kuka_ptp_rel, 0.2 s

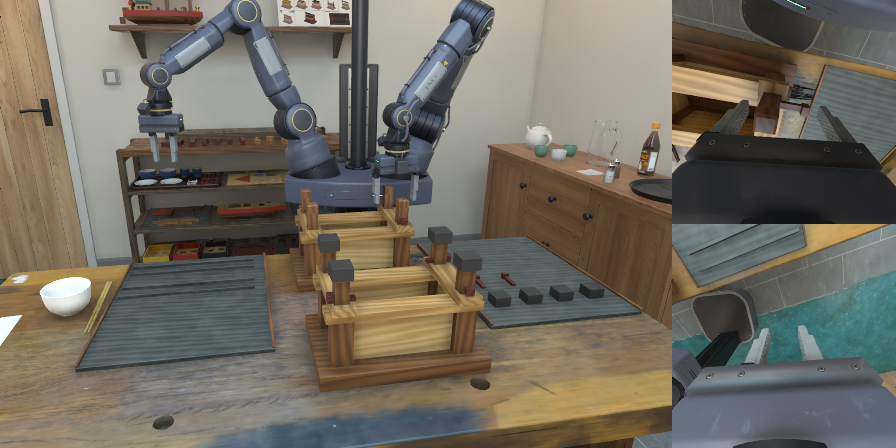R joints 58 6 2 99 -13 59 -51, 248 -553 281, 0 0 -100, -1 -100 0, 40. L joints -6 28 22 134 -48 40 -92, 291 100 180, 0 0 -100, -31 95 0, 100. Torso joints 568. Base. Camera 1590 -26 562, -94 -3 -34, -3 100 0

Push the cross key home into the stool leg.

L: PTP_REL {A1 0.61, A2 0.54, A3 0.47, A4 0.25, A5 -1.28, A6 -0.06, A7 -3.72}
L: GRIP(61.9)
